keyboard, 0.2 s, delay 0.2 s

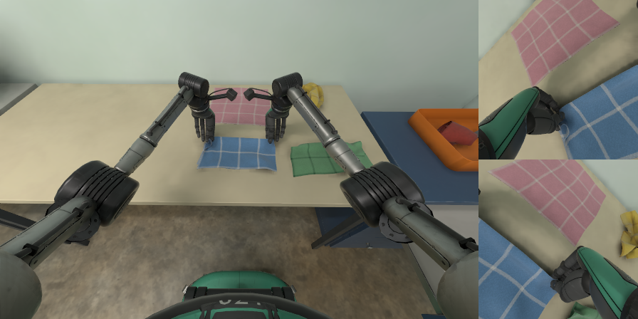R 114 477 462, 0 91 -42, 1 42 91, 0, tips 16 37 123, 21 48 125, 4 47 125, -13 47 121, -28 49 109. L -108 476 460, -1 91 -42, -1 -42 -91, 0, tips 21 -54 121, 18 -64 124, 5 -36 119, -12 -50 122, -28 -53 110. Base. Head 0 45. Camera 1283, 0 79 61, 100 0 0

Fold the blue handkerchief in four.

-
